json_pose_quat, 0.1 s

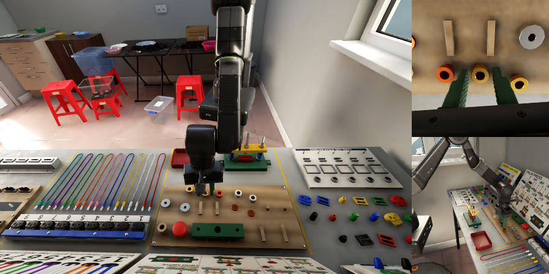R 614 69 796, 0 0 -100, 38 -93 0, 32. Base. Camera 929 207 1318, -71 -28 -64, -33 94 -5
{"arm": {"position": [0.614, 0.069, 0.796], "rotation": [0.001, -0.981, -0.193, 0.000], "gripper": 0.032}, "base": [0.000, 0.000, 0.000]}

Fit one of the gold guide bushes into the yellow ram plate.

{"arm": {"position": [0.614, 0.068, 0.796], "gripper": 0.000}}
